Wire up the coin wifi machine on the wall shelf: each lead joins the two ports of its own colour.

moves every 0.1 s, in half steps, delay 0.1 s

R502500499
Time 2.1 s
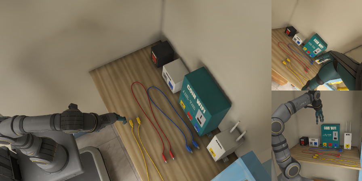C565 R474757336500600500593500537081t513490603i518589604m503590605e382748329

B504503500
B514512500
B527522500
B535530501
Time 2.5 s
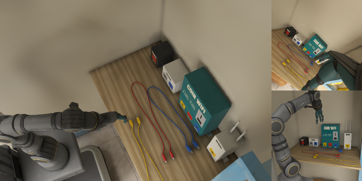C565 R477757342500600500593500537081t513490603i518589604m503590605e386748335

B536530501
B529525500
B517514500
hold
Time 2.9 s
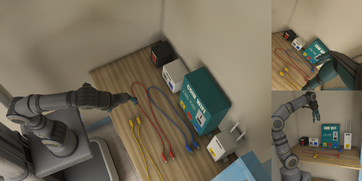C565 R485757358500600500593500537081t513490603i518589604m503590605e393748349

hold
hold
hold
hold
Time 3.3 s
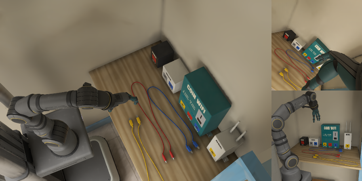C565 R484757356500600500593500537081t513490603i518589604m503590605e393748349

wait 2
Rm500499500
Ri498500500m500484499
Ri496500500m500463488
Ri496500500m501453468
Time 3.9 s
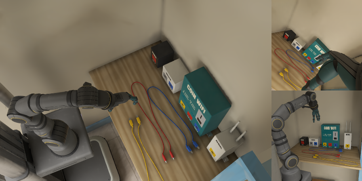C565 R484757356500600500593500537081t513490603i517589604m503579605e393748349

Ri497500500m502465463
Rm501485473
hold
Rm500499494
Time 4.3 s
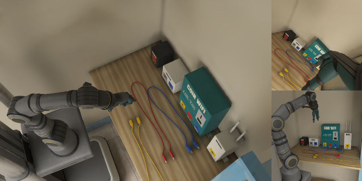C565 R484757356500600500593500537061t513490603i513589604m505537567e393748349

hold
R513510499497498502500t500506501i500495501
R533528497494496506500t500511501i500489501
R562552495488492511500t500512501i500488501
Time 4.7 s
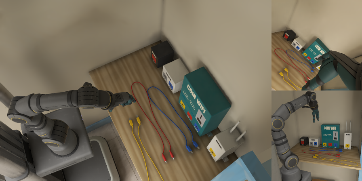C565 R485758356500600499593500538055t513493604i513585605m505536563e393748349

R588576493480490518500t500512500i500487500
R611596492474484524500t500512500i500487500
R624612491469478530500t500512500i500488500
R629620493466470529500t500512500i500488500
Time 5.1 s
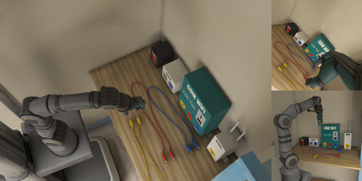C565 R498769355490599488589514543031t513508605i513568605m505536563e405746348

R630624490466462522500t500510500i500495500
R625624493468456505500t500508500i500495500
R621622490471456482500t500504499i500492499m500500499
R616620489476460463500t502523492i504472490m500500498
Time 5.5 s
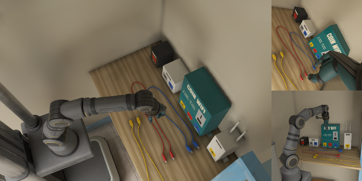C565 R518789353484593468577532555016t513520605i513560605m505536563e429751346

R613620488480466449500t500506499i500494499m500501500
R611622489483472443500t502521492i500483492m500500498
R610626487484478440500t499489503i496515504m500500501
R610630487482482441500i497514504
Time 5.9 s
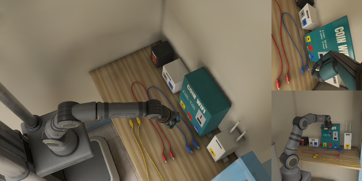C565 R540811351518588457572518567000t514534601i514544601m505536561e437755346

R610634487481486442500
R600630489482490448500
R584620493486492455500
R563600494490494467500
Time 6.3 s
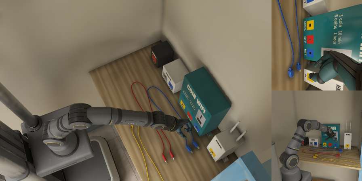C565 R557831349544575450571505570013t513521604i513557605m505536562e448762347

R543578494493496476500
R525554495
R512534498
R506518499
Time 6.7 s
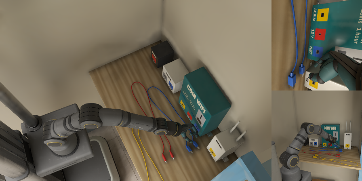C565 R563842348552569449570500572013t513521604i513558606m505536562e454768350

hold
R502504499
hold
R500500500
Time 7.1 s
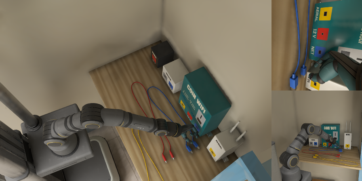C565 R563843348552568449570500572013t513521604i513558606m505536562e455769350

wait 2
R502516492498490501500
R504532486498482501500
R506542483500480500500
R506540487502484499500
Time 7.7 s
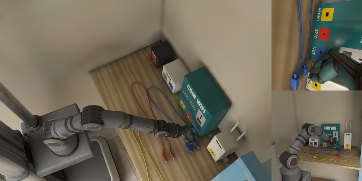C565 R564846347555568451566501575013t513521604i513558606m505536562e456771343

R505530493
R503522498
hold
hold
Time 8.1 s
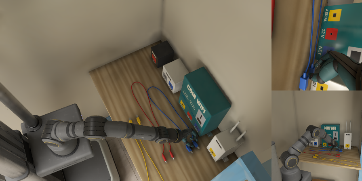C565 R564851346557568455562500579013t513521604i513558606m505536562e458774339

hold
hold
Rt500505500i500494500
hold
Ri500494500
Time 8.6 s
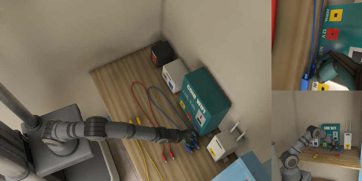C565 R565852346557568455562500579010t513523604i513555606m505536562e458774339

Rt500503501i501494500
Rt500503500i501494500
Rt500504500
Rt501505498i501494498
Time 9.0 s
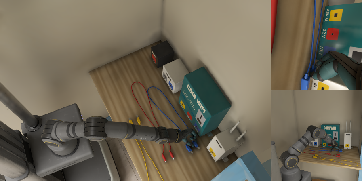C565 R565852346557568455562500579004t513526605i513550606m505536562e458774339

Rt501510497i501490496m500500498
Rt501514495i502486494m500500497
hold
Rt501515495m500500497
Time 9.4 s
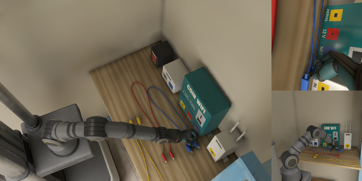C565 R565852346557568455562500579002t512527604i513547605m505537560e458774339

Rt502515495
Rm500500497
hold
hold
Rm500500498
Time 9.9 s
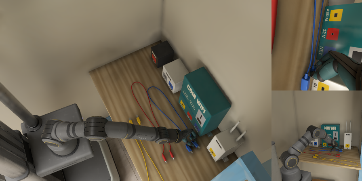C565 R565852346557568455562500579002t512527604i513548605m505537556e458774339

hold
hold
Rm500500498
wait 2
R495488499500506500500t503514495m500501498
R489478497501512502500
R478468499503524505500
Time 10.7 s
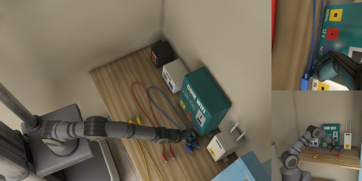C565 R564850346556568454563500577003t513527604i513548605m505538553e457773341

R473466502507532508500
R477482500507538508500
R486504492508538507500
R502518483505528504500
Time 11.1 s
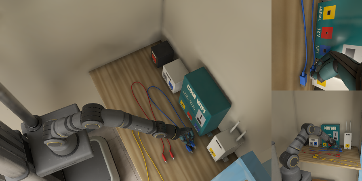C565 R560847345546572448575500567003t513527604i513548605m505538552e455769350

R512522477
R514520476
R513518479
R508514486t506513496
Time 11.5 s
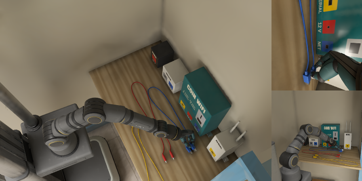C565 R561851342540573445581500559002t511528604i513548605m505538552e457772356

hold
hold
hold
hold
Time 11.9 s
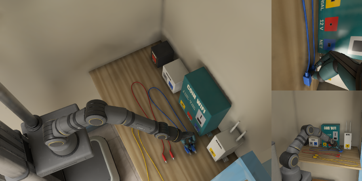C565 R562851341540573445581500559003t513527604i513548605m505538552e457773355

Rt501506498i501494498
Rt499500500i500501500
Rt500499500
Rt500499500i500501500
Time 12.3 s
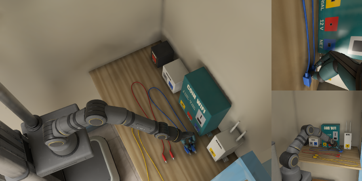C565 R562851341540573445581500559005t513526604i513549606m505538552e457773355

Rt501498500i500502500
Rt500497500i499503500
Rt500493500i499508500m500500502
Ri500506500m500499506
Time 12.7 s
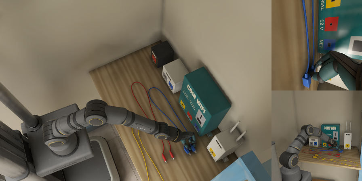C565 R562851341540573445581500559009t513524604i513552606m505538552e457773355

Rt500496500m500499504
Rm500499506
hold
Rm500500504
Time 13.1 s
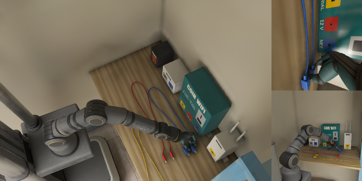C565 R562851341540573445581500559015t513519604i513557606m505536559e457773355

R500492500
R500482500m500500502
R499474503500508500500t500501501
R499474505497520499500t500502501
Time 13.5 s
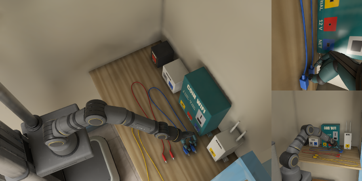C565 R562850341540573445581500559015t513519604i513557606m505536562e457773355

R501474509495532499500t500502500
R502476512491538496500
R503472514492538493500
R503474517492536493500
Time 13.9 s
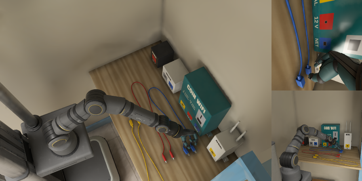C565 R562846342529571436590501543013t513521604i513557606m505536562e455778372

R502478515493530495500
R501484513494522497500
R501488509496516498500
R500492504
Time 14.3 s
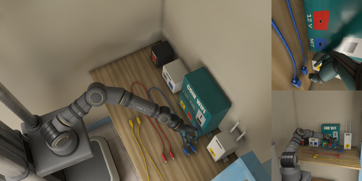C565 R562843344522569431595500531013t513521604i513557606m505536562e454784380

hold
R500498500
hold
hold
hold
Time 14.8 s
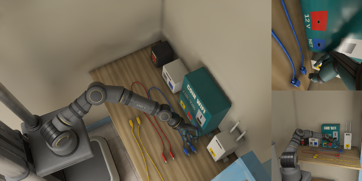C565 R561843345520568430596500528013t513521604i513557606m505536562e454786383

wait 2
R499508491500492500500
R498518485500484500500
R497530479500474500500
R498536480500468500500
R498536485500472500500
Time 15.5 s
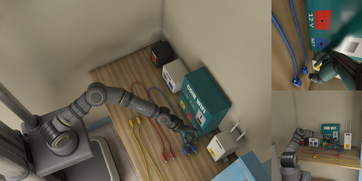C565 R561845343525568431594500534013t513521604i513557606m505536562e454783380

R501532490
R501524495
R501518497
hold
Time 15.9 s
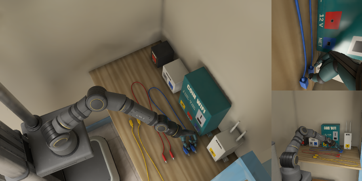C565 R562850341533568434589500545013t513521604i513557606m505536562e456780373

hold
hold
R498502501500502500500
R497500502500506500500
R497500502500508500500
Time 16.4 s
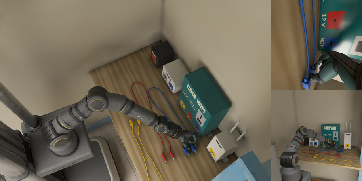C565 R562852341533568435589500545013t512521604i513557606m505536562e456780373

R497500502
hold
R500498500
hold
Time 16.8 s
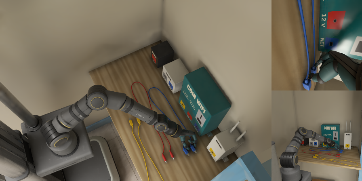C565 R561852342531568434591500542013t512521604i513557606m505536562e456782376

hold
hold
Rt500502500i499496500
Rt500504500i500494500
Rt500504500i500494500
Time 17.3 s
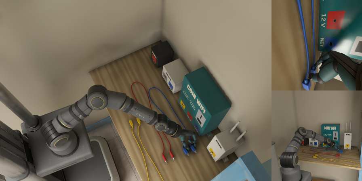C565 R561852342531568433591500542012t512521604i513557606m505536562e456782376

Rt500504500i501493500
Rt500504500i501494500
Rt500504500i501493500
Rt500501500i500496499
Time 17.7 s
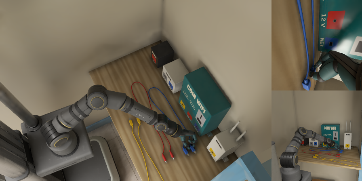C565 R561852342531568433591500542004t513526605i513549606m505536562e456782376

Rt501506498i501491496m500500499
Rt501512496i502487494m500500497
Rt502515495i503487494
Rt502516495i503487495m500500497
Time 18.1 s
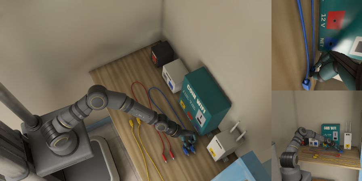C565 R561852342531568433591500542003t513526604i514547605m505536560e456782376

Ri502486495m500500497
hold
Rt502513496i501485494m500500497
hold
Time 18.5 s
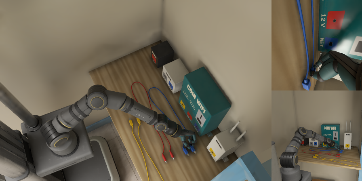C565 R561852342531568433591500542002t512527604i514548606m505536557e456782376

hold
R494486501497498502500m500500498
R489474504489492504500
R483464510477484508500
